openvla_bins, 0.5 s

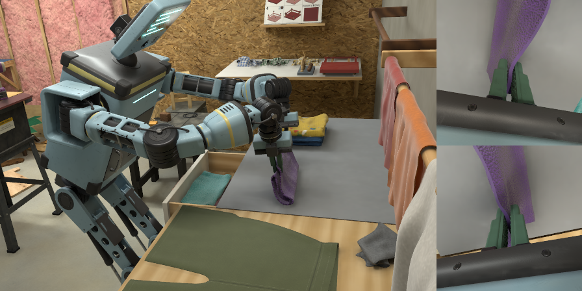R 187 71 1310, 24 82 53, 95 -9 -29, 6. L 230 10 1456, 13 98 13, -95 8 29, 8. Base. Camera 1512, -7 -92 -38

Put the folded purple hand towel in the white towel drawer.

94 98 140 130 126 134 9 94 99 139 130 125 134 18 128 128 128
